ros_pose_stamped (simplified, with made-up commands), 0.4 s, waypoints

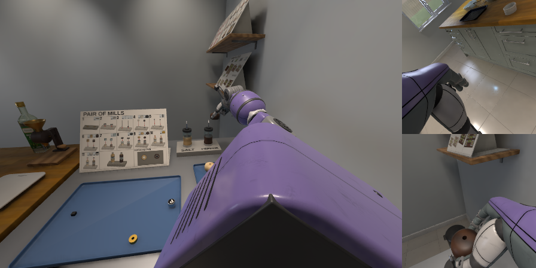R 264 -888 1118, 62 -18 -77, -27 -96 0, 32, tips 15 14 124, 15 77 125, 6 45 63, -10 43 56. L 328 498 1136, 0 0 -100, -100 0 0, 96, tips 15 12 123, 21 -106 124, 4 -106 125, -13 -107 122. Base. Head -73 24. Camera 111 -89 1354, 26 -88 -40, -96 -29 0
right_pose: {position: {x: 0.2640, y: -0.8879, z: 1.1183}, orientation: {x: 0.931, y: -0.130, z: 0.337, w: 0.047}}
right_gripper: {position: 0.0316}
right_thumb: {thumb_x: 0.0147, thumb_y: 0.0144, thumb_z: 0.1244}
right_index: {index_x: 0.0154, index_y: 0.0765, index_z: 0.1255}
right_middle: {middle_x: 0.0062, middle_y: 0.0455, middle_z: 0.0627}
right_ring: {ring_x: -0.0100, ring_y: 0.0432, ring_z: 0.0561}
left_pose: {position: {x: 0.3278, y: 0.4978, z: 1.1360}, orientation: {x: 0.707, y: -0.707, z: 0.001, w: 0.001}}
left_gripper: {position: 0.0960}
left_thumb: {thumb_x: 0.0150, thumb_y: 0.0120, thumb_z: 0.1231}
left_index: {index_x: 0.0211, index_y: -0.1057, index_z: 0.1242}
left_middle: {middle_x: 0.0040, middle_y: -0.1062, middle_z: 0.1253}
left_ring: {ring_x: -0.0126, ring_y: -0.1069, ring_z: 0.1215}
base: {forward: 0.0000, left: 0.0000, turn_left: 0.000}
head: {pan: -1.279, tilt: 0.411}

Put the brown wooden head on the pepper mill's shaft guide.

right_pose: {position: {x: 0.2911, y: -0.8833, z: 1.1168}, orientation: {x: 0.929, y: -0.133, z: 0.343, w: 0.040}}
right_gripper: {position: 0.0167}
right_thumb: {thumb_x: 0.0163, thumb_y: 0.0293, thumb_z: 0.1224}
right_index: {index_x: 0.0163, index_y: 0.0616, index_z: 0.1226}
